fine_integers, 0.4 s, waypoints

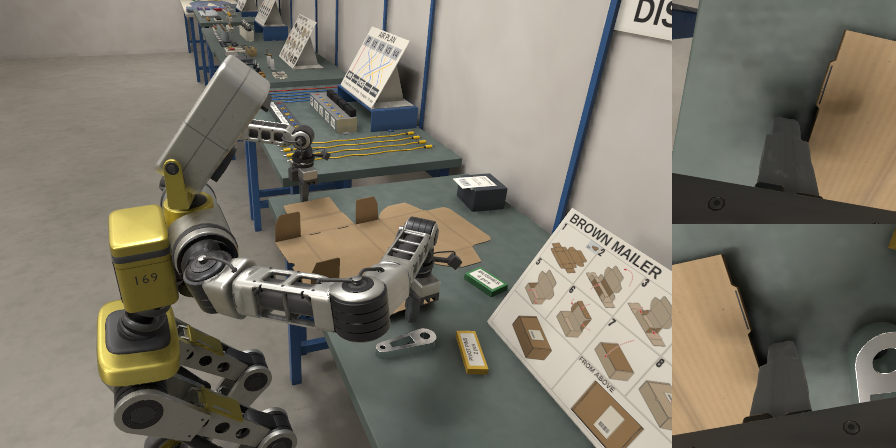R 454 -260 15, 0 0 -100, 6 -100 0, 0. L 420 362 16, 0 0 -100, 6 -100 0, 0. Base. Camera -36 -1000 724, 34 81 -48, 93 -38 1
45382,-26011,1454,-31374,-962,-5,0,41970,36189,1576,-31399,-873,-13,0,0,0,0

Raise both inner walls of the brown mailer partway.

45352,-24434,2976,-31376,-963,-5,0,42184,34649,3084,-31400,-875,-18,92,14,0,-1
